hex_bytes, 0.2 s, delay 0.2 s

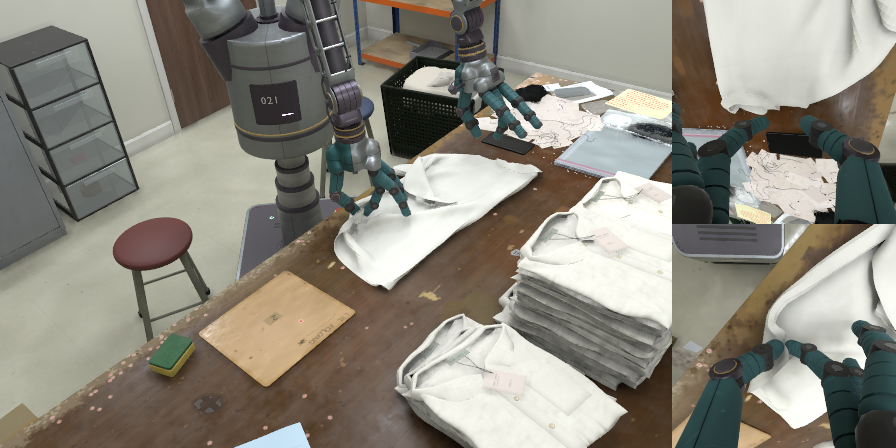R -33 1041 1464, 5 100 -1, 100 -5 3, 0, tips 0 -15 232, 37 124 232, 0 12 236, -37 124 232. L 375 988 1750, 17 97 -20, -63 26 73, 53, tips 0 42 232, 37 -164 207, 0 -39 235, -37 -164 207. Camera 1851, -6 60 80, 99 10 0

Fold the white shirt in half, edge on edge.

7FE8148068067FB802FFF800800800800800800800800800800800800800800800800800800BC8800800800800800800800800800800800800
